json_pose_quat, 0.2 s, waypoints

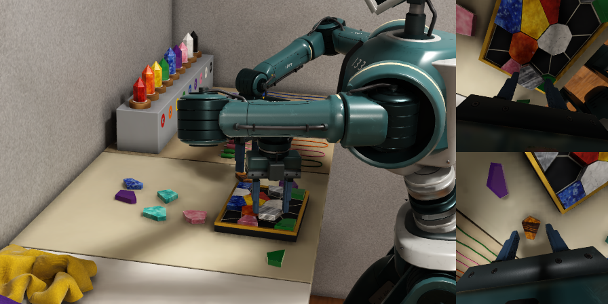R 393 -224 50, 0 0 -100, 37 93 0, 55. L 280 32 62, 0 1 -100, -93 -37 0, 53. Base. Camera 17 1420 715, 24 -91 -35, -96 -26 3
{"right": {"position": [0.393, -0.224, 0.050], "rotation": [0.002, 0.190, 0.982, 0.000], "gripper": 0.055}, "left": {"position": [0.280, 0.032, 0.062], "rotation": [0.002, -0.826, 0.563, 0.002], "gripper": 0.053}, "base": [0.000, 0.000, 0.000]}

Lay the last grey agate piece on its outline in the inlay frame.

{"right": {"position": [0.392, -0.224, 0.025]}, "left": {"position": [0.280, 0.032, 0.048], "gripper": 0.047}, "base": [0.001, 0.000, 0.000]}
